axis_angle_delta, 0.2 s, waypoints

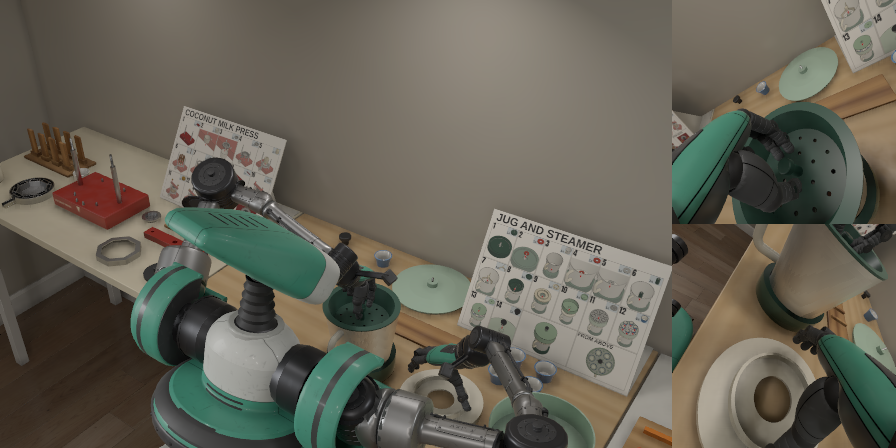R 407 -200 46, -1 0 -100, 22 98 0, 96, tips 15 -32 111, 21 125 111, 4 125 113, -12 126 109, -29 121 88. L 419 11 166, 2 1 -100, -96 -29 -2, 29, tips 15 -25 125, 24 -69 126, 6 -69 126, -10 -40 66, -21 -39 60. Base. Camera -666 -752 1234, 67 51 -54, 60 -80 -2

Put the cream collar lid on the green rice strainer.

right position: 0.3 -0.1 -1.0; thumb: 0.0 0.0 -0.1; index: 0.0 0.0 0.1; middle: 0.0 0.0 0.0; ring: 0.0 0.0 0.0; little: -0.1 0.0 -0.1
left gripper: 3.0; thumb: 0.0 0.0 0.0; index: 0.0 0.0 0.0; middle: 0.0 -0.1 0.0; ring: 0.0 0.0 0.0; little: 0.0 -0.1 -0.1
base: 0.0 0.0 0.0
